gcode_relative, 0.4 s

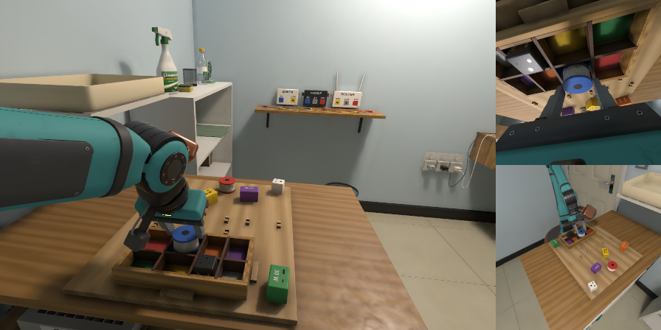R 480 -103 80, 48 -1 -88, 2 100 0, 53. Camera 58 -268 402, 92 9 -37, 11 -99 3

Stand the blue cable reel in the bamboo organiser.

G91 G1 X-0.1 Y0.8 Z-8.7 A0.0 B0.0 C0.0 S51.6
